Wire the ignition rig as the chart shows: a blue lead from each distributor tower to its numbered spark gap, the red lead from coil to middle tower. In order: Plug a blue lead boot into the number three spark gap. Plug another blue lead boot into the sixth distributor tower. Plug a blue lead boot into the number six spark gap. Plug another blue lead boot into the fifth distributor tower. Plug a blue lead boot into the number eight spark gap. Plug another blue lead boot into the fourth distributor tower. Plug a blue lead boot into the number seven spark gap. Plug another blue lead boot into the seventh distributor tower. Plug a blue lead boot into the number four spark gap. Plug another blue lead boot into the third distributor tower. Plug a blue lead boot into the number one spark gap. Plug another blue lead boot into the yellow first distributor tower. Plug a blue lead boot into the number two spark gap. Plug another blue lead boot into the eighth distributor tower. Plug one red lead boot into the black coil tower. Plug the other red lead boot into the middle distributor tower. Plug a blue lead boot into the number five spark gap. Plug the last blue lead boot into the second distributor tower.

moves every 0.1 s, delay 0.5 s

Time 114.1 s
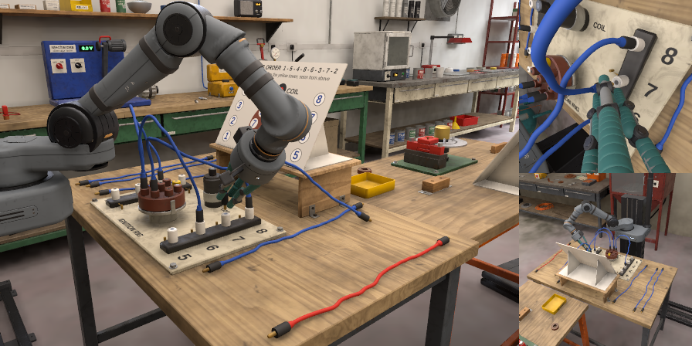C516 R484582488457570557590535525019e471490453

hold
hold
hold
R500505500
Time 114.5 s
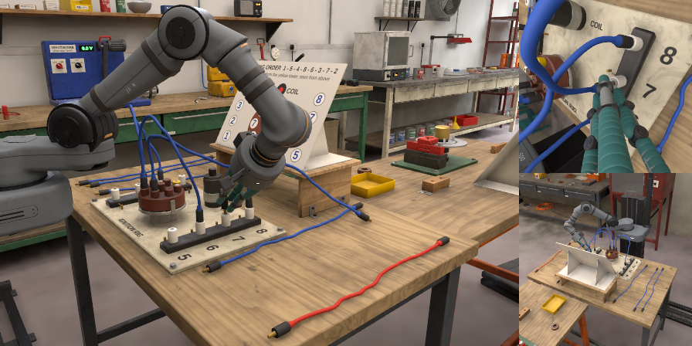C516 R484585488457570557590535525019e472492453

R500508500499500499500
R500510500
R500511500
R501512500
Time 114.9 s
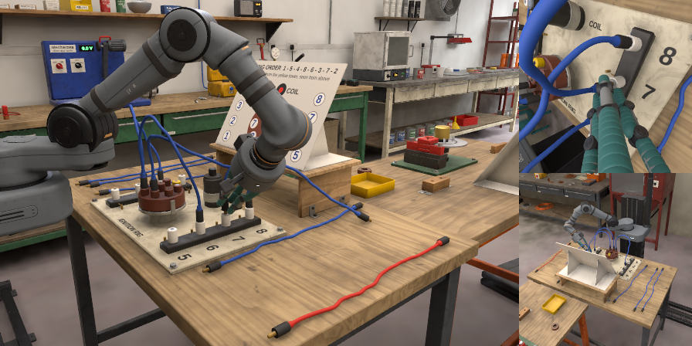C516 R484585488457570557590535525019e473493453

R501510500
R500509500
hold
R500509500
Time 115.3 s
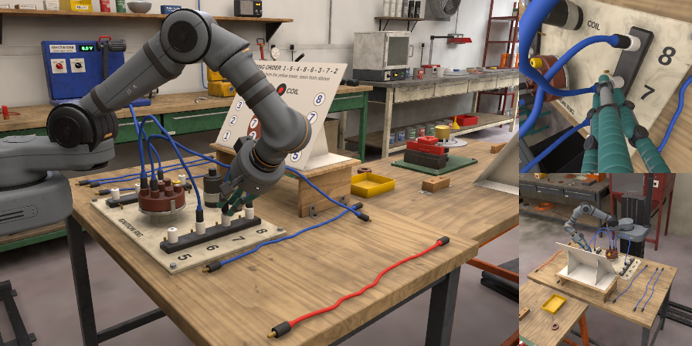C516 R484587488457570557590535525019e473493453

hold
hold
R500511500497499498500
R500511500496498498500
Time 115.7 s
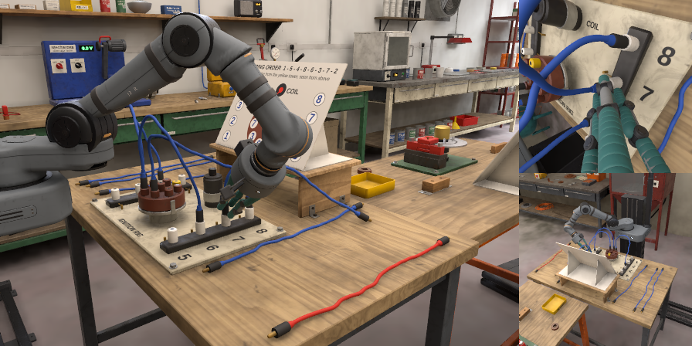C516 R484588488457569558590535525019e474495452

R500510500
R499508500496499498510
R499508500497499498507
hold
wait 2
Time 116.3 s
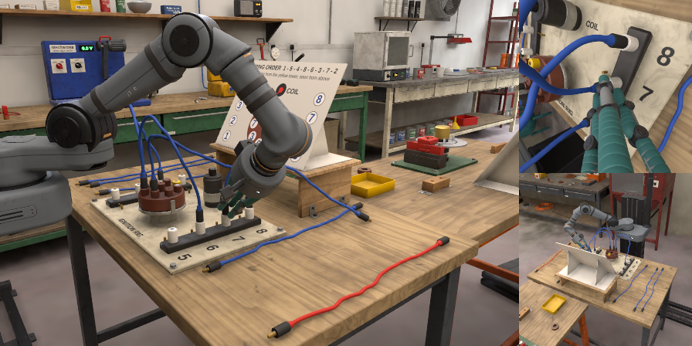C516 R484588488457570558590535525019e474495453

hold
hold
hold
R501498499
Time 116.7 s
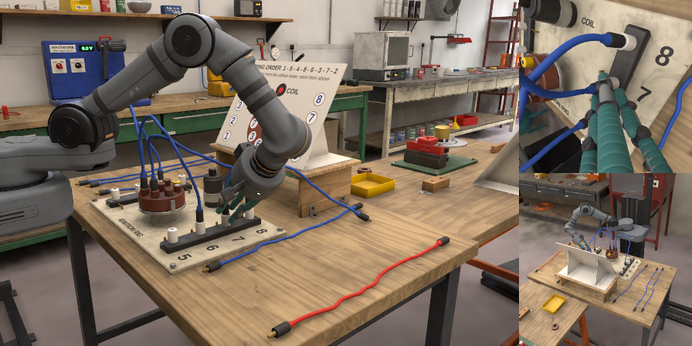C516 R484590488457572555590534526026e474495454

R503494495
R507488491500500500507
R512479484
R517472479499502501500
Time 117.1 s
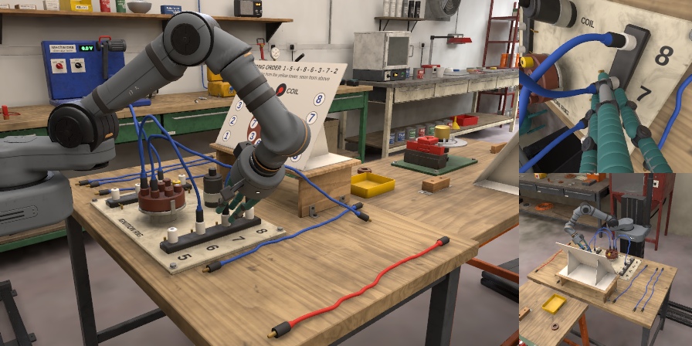C516 R484590488458572555591534525026e474494454

R523471479495509504500
R528475484491516507500
R526486494488523509500
R522498504487527510500
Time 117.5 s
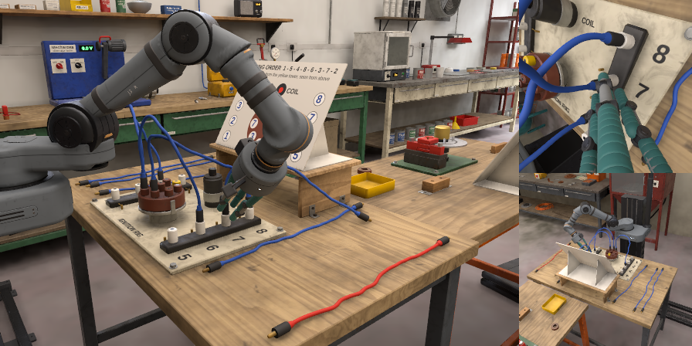C516 R485587486458572555591534525026e473493453

R520502508487529510500
R521502508488530510500
R521502507489531510500
R520502507490531510500
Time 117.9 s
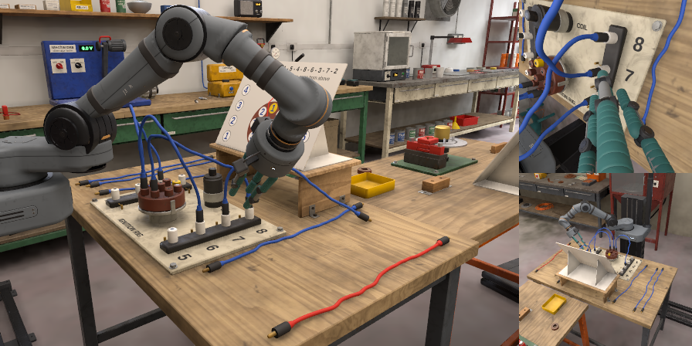C516 R495575477461575554591540511033e472492448

R520502508491531509500
R520502508491531509500
R520502507493531509500
R521502507494532508500
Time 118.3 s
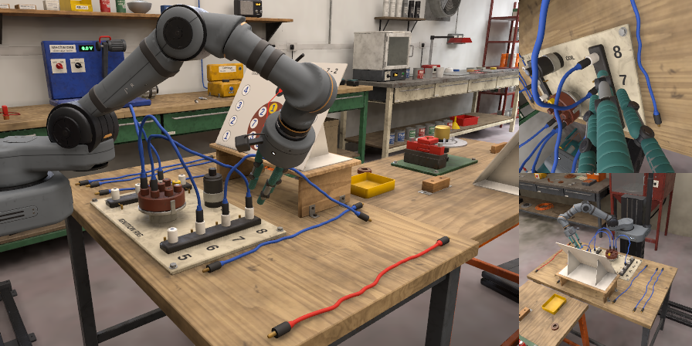C516 R505575480472580553579551465033e472492451

R520502507495532508500
R520501508496533508500
R520501507498533507500
R520502507499533507500
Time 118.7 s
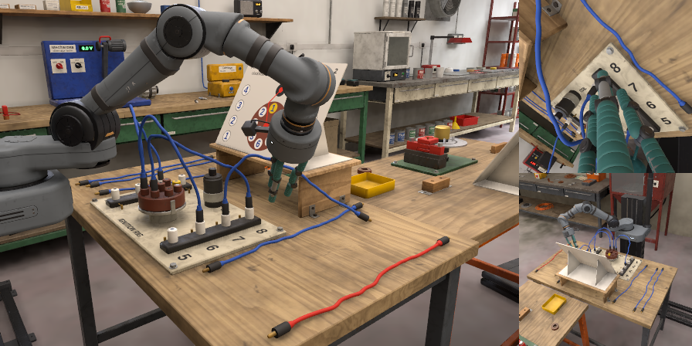C516 R513576483484585551545552427033e471491456

R520502507500533507500
R521501507501533507500
R520501507502533507500
R520502507503533507500
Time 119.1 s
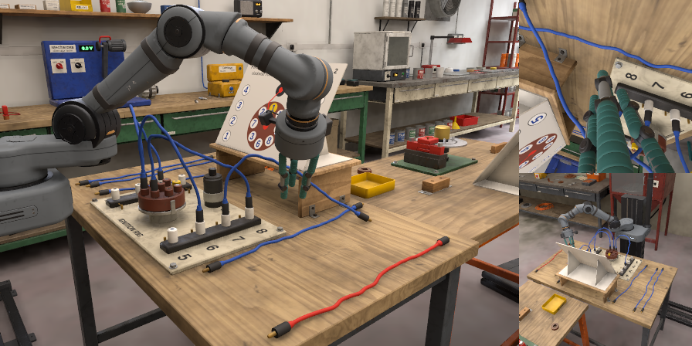C516 R522577486497587548498548413033e470491461

R520503507504533506500
R520504507505532506500
R519504507507532506500
R519505507508532505500e497507512
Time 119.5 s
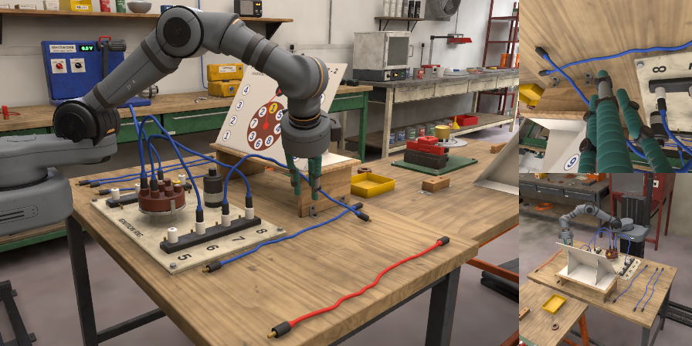C516 R531578489511588546451545425033e469491465

R519506507509532504500
R518506507509531504500
R516506505509527504500
R513505504508522503500
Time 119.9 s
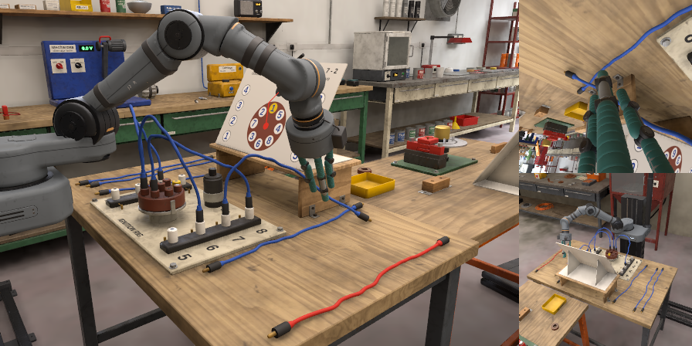C516 R540579493523587543417541462033e468493470

R510503503506516502500
R506502503505511501500
hold
R501501500
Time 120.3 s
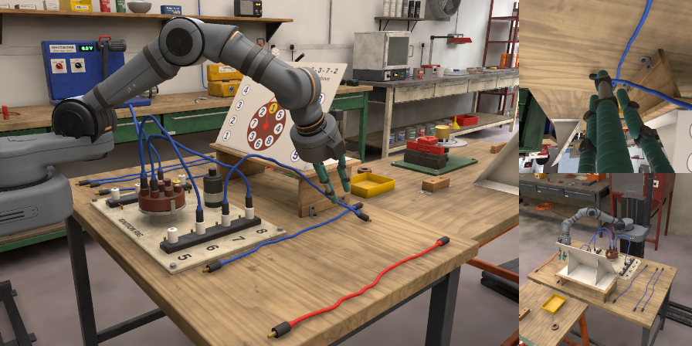C516 R548581496536585539407535510033e467495475

hold
hold
R505504504
R510509508500499501500
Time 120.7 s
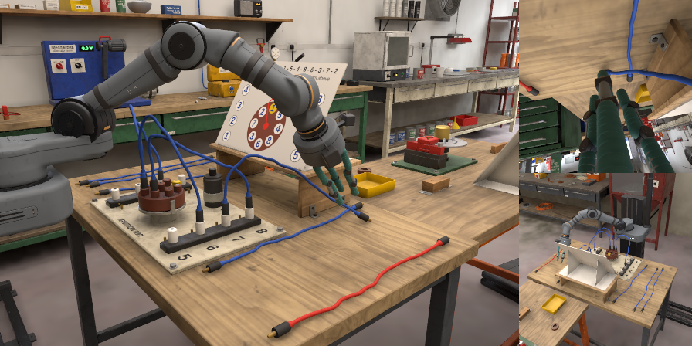C516 R553583497543582538412529537033e468497477

R515514512501498502500
R518516513501498502500
R519517514501498501500
R518517515501498501500
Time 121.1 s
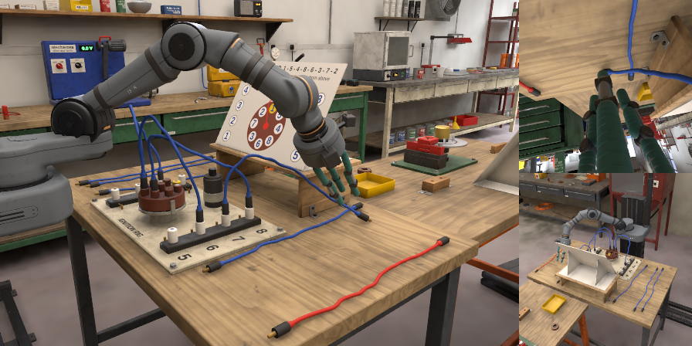C516 R553583497543582537412529538033e468497477

R516517514
R514517512501499500500
R510515509
R507512507
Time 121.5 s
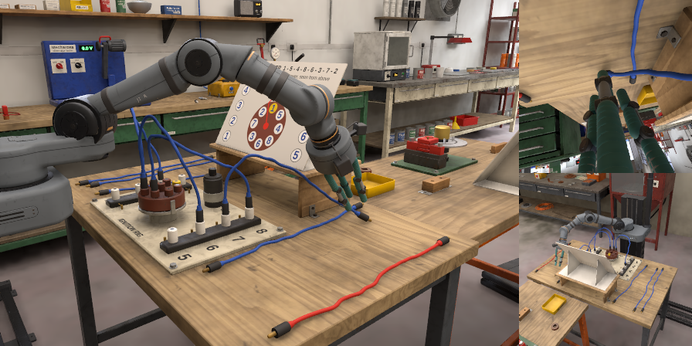C516 R560590503540583539410526536033e474505477

R505508505500500499500
R503505503500500499467
R502503501
hold
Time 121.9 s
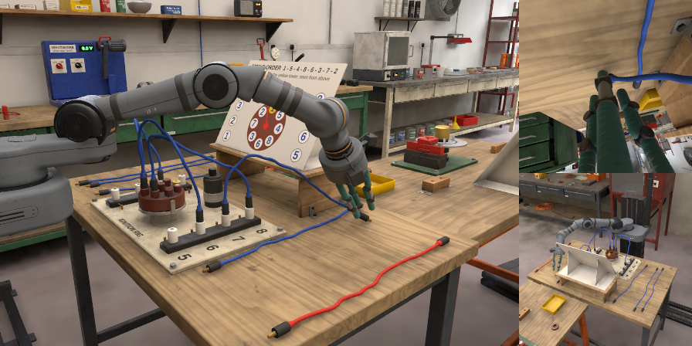C516 R566597508537583541409524534033e481516477

R501501500
hold
hold
hold
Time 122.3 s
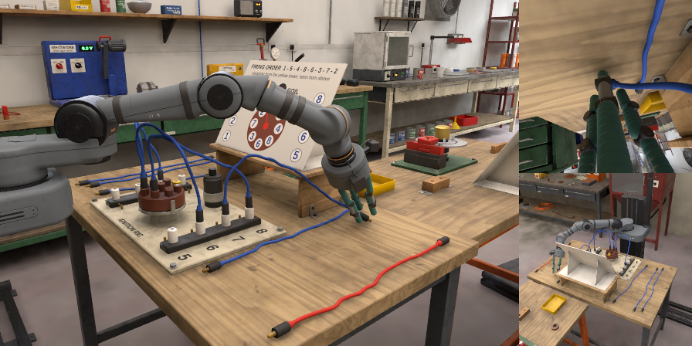C516 R568601510538583541409524534030e483521478

R500500500
R500499500
R500497500
R500495500
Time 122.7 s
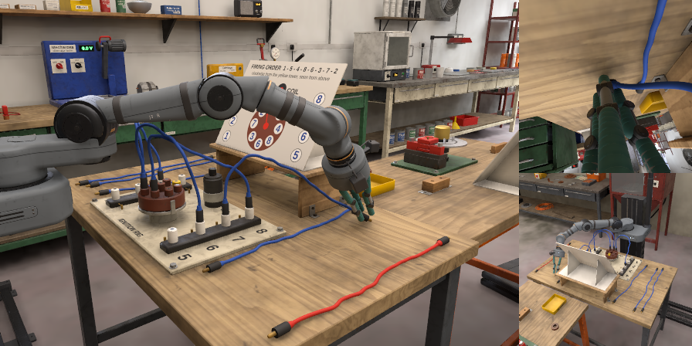C516 R568601510538583541409525534019e483522478

R500491500
R500486500
R500483500
R499483501
R500485500
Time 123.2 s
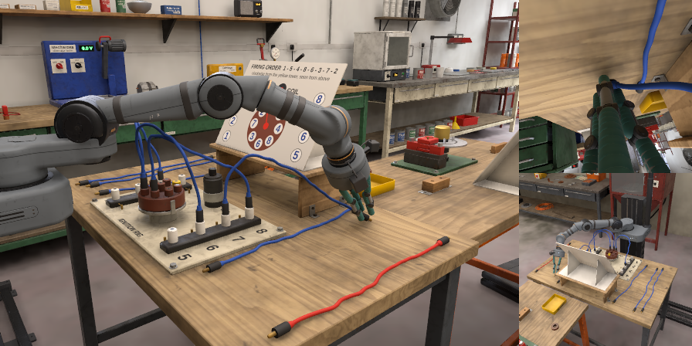C516 R568600510538583541409525534019e483521478

R500488501
R500493500
hold
hold
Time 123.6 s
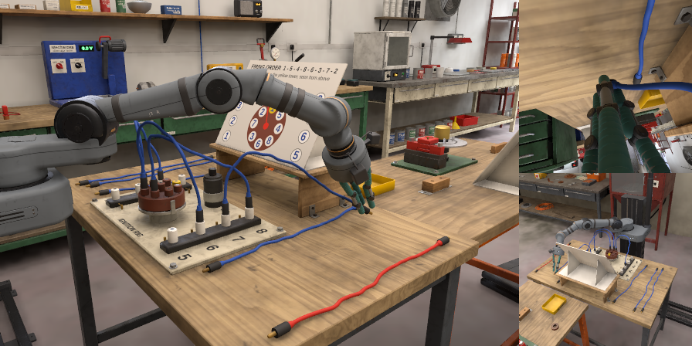C516 R568595510538583541409525534019e483518478

hold
hold
hold
hold
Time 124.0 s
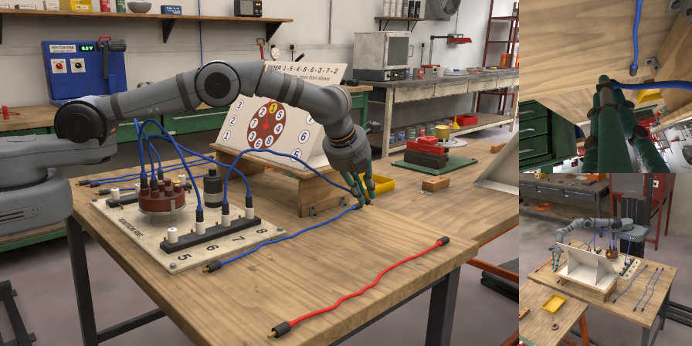C516 R568590510538583541409525534019e482516478

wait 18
R490488498496497501500
R479474495492493502500
R468461493488490503500
R461455491485488504500
R458453490484487505500
R456455492485486506500
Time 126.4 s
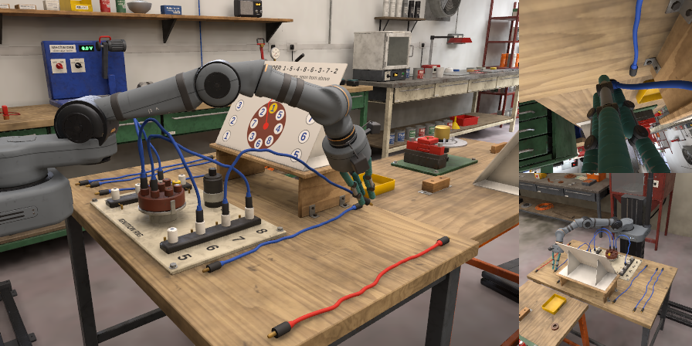C516 R567590510537583540409525533019e482516478

R452458493485485507500
R449462496485485508500
R445468501485484508500
R441475504485484509500
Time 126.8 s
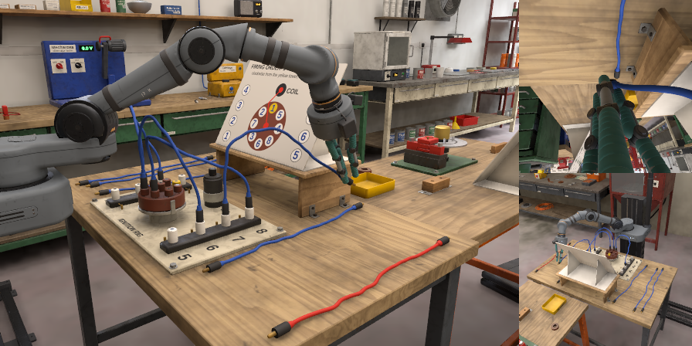C516 R554572507530591530405527514019e474499480

R438482508486484510500
R437488511486484511500
R437494514487484511500
R438499516488485511500
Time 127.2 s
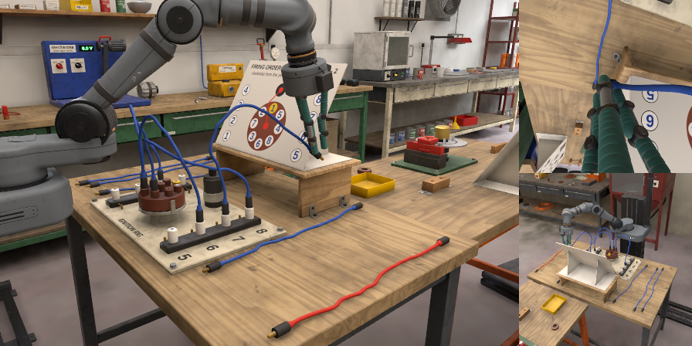C516 R534554504518597514403519488019e463485484

R438502518489486512500
R439504520490485512500
R441507524490485513500
R443510527490485513500
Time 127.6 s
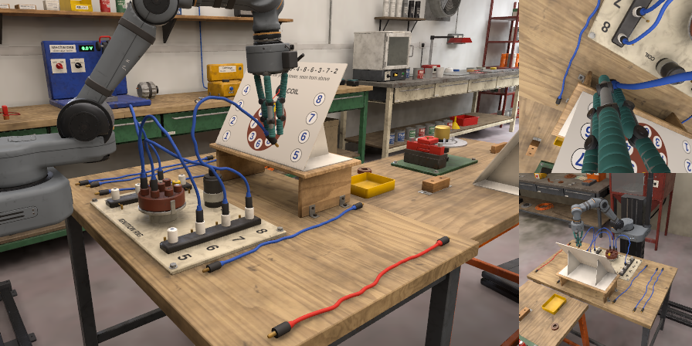C516 R507547508504600497408503462019e449475491

R447514531491485514500
R450518535492486514500
R453522536493487514500
R455524533493488514500
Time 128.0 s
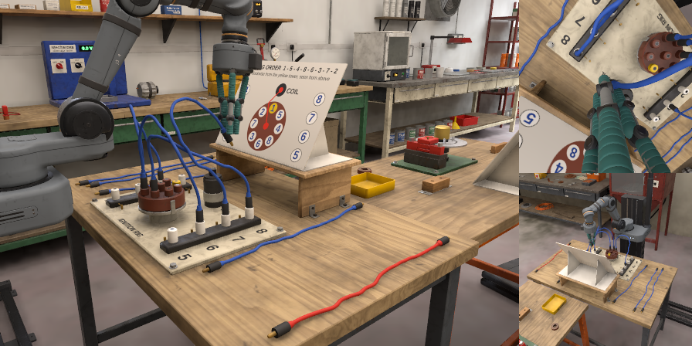C516 R481547516491598481420482443019e437471499

R457523513494491513500
R459520490494494510500
R468515476496497506500
R478511474497499503500
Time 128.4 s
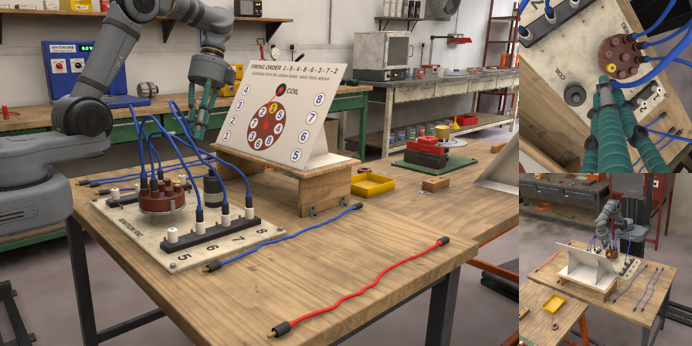C516 R458554530478591465439459432019e433473513

R488508481
R493507489
R497504495
hold
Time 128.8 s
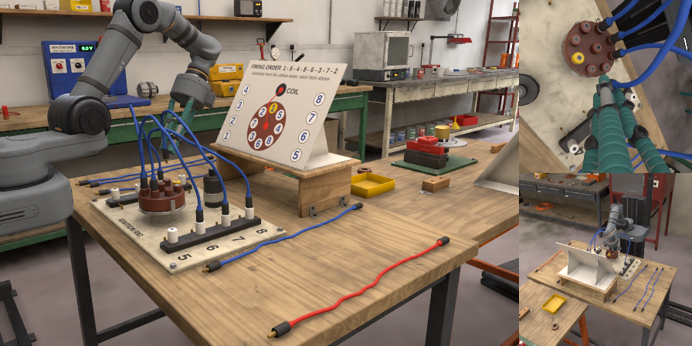C516 R440564532469582452457443430019e430478525

R500500500
hold
R500500500
hold
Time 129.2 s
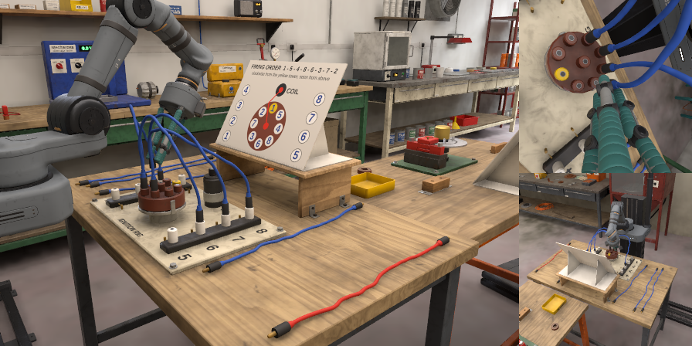C516 R434567525467581451458441431019e427475522

R500502500
R500505500
R500507500
R500507500
R500506500
R501506500
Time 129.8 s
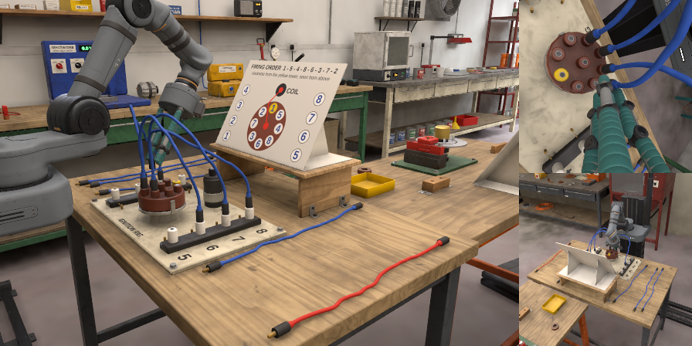C516 R434567525467581451458441431019e427475522

R500506500
R500506500
R500504500
hold
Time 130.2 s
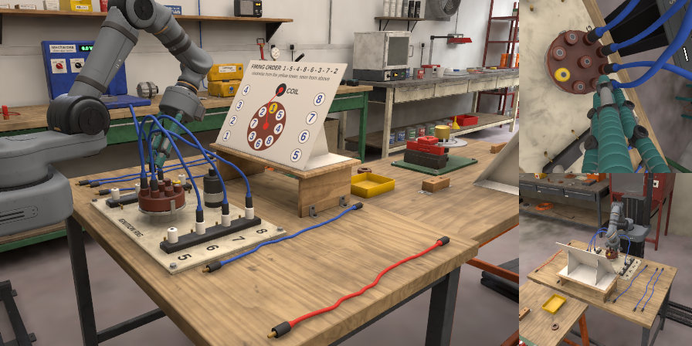C516 R434570525467581450458441431019e428476523

hold
hold
R500505500
R500509500
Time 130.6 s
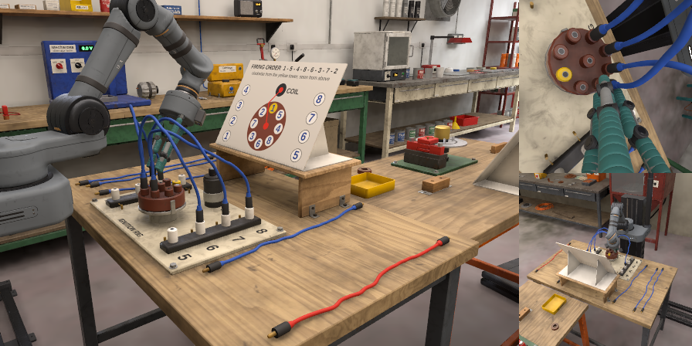C516 R434573525467581451458441431019e429477524

R500511500
R500511500
R500510500501500500500
R500510500
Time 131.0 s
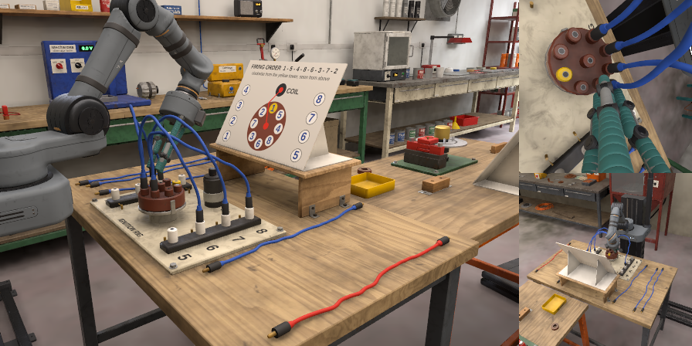C516 R434573525467581451458441431019e429477524

hold
hold
hold
hold
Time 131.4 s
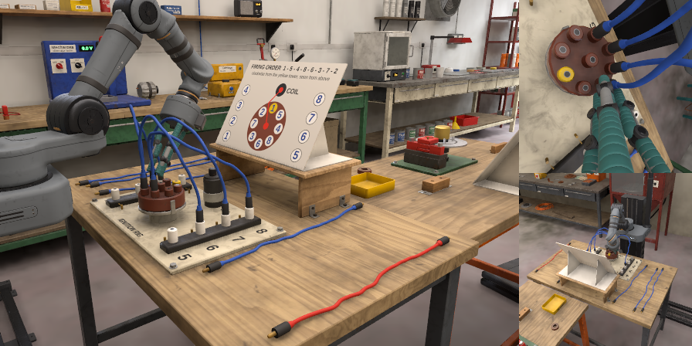C516 R434576525467580450458440432019e430479526

hold
hold
hold
hold
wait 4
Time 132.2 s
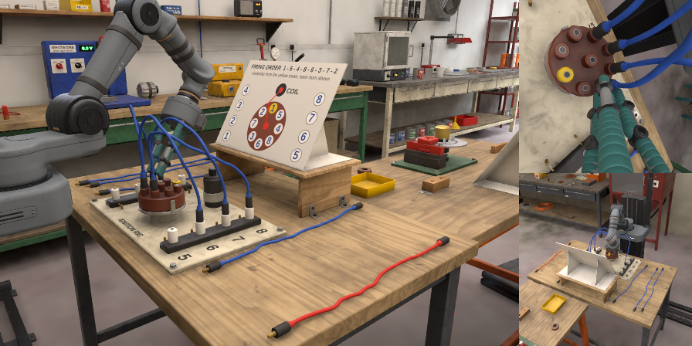C516 R434576525466579449458439433019e431479527

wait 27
R501510500503500498500
R501510500504500498500
R501508500504499498500
R501507500503499499510
R501507500502499499507
hold
hold
hold
hold
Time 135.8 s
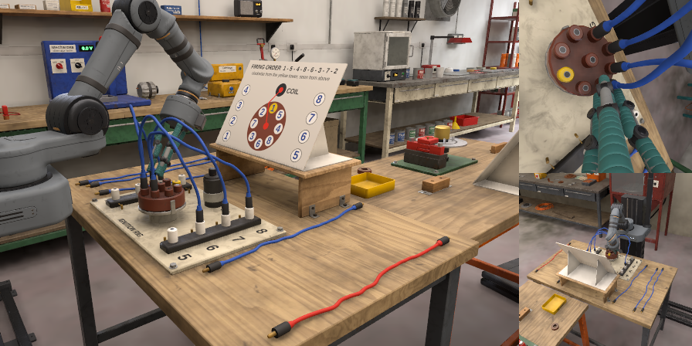C516 R434576525467581451457441431019e430478525

R500500501
R500499500
R500498501
R503494504
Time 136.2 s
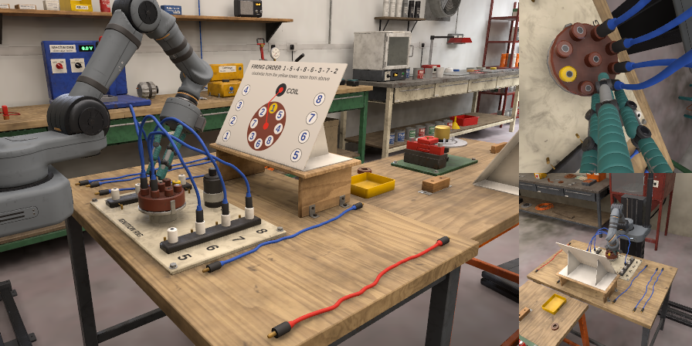C516 R435577525468582452458442430026e430478525

R506487508501500499510
R509478513502500499500
R511469517502500499500
R509458520506497498500
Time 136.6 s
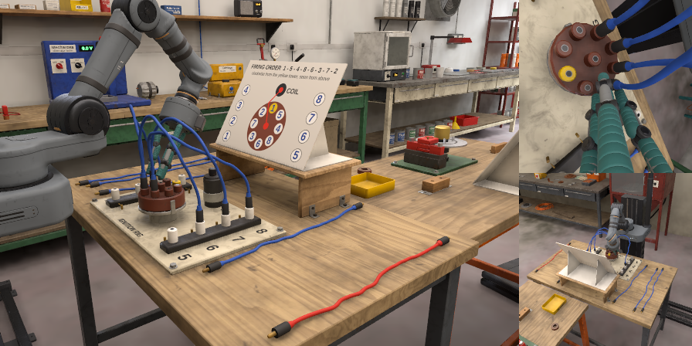C516 R434577525468582452457443430026e429478525

R503450519511493497500
R493446514515488497500
R484446509519484496500
R480447507521482495500
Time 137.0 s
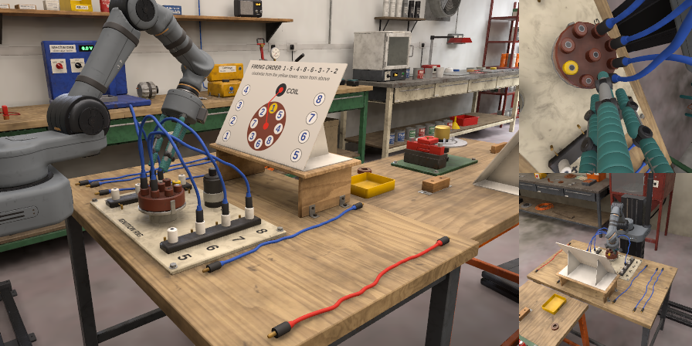C516 R437571528469583454457444429033e428477524

R478447506520481494500
R481453505517483494500
R484462505513486495500
R489473504509490496500
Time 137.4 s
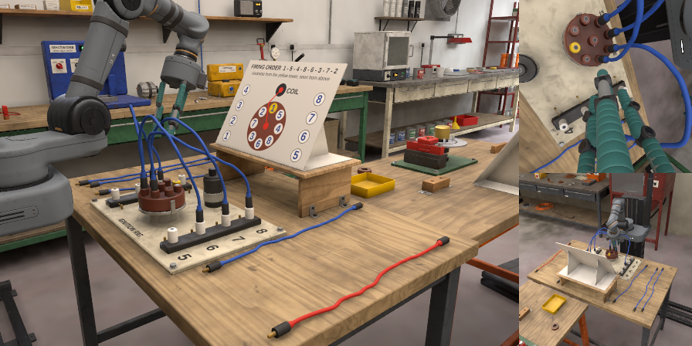C516 R438550536477591465463459417036e421470515

R493483503506493497500
R496491501503496499500
hold
hold
